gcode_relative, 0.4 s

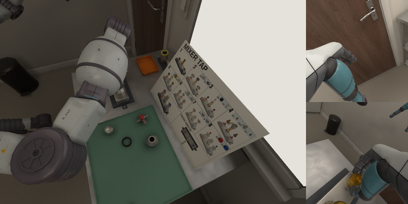R 729 -6 79, 1 0 -100, -32 95 0, 34, tips 22 29 154, 34 84 155, 9 83 155. L 706 476 205, 0 0 -100, -100 0 0, 119, tips 22 14 152, 30 -130 154, 6 -130 154. Base. Camera 691 -611 618, 23 47 -85, 91 -41 2

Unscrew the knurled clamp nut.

T1 G91 G1 X0.3 Y-0.2 Z0.4 A0.1 B0.0 C-31.4 S39.7
T1 M100 (thumb) -0.4 -4.8 -0.6
T1 M100 (index) -0.1 3.7 -0.1
T1 M100 (middle) 0.0 4.6 0.2
